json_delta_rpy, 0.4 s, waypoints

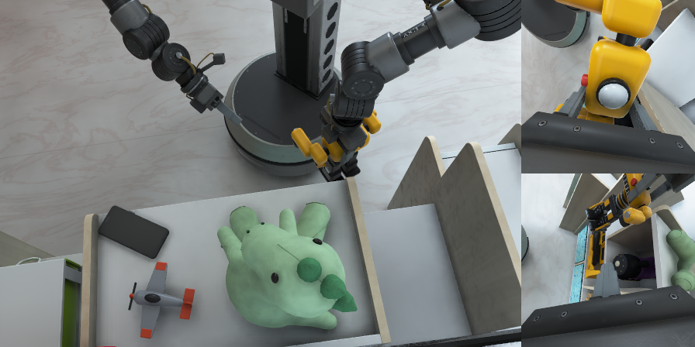R 454 194 279, -9 77 -63, 32 63 71, 0. L 370 435 276, 7 -8 -99, 37 93 -5, 70. Camera 821 659 1280, -26 -30 -92, -61 79 -8

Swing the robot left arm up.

{"right": {"position": {"x": 0.4, "y": 26.3, "z": -30.6}, "rotation": {"roll": 10.8, "pitch": 2.5, "yaw": -3.0}, "grip": 0.01}, "left": {"position": {"x": 34.7, "y": -56.9, "z": 11.6}, "rotation": {"roll": -1.0, "pitch": 1.4, "yaw": 10.4}, "grip": 0.54}}
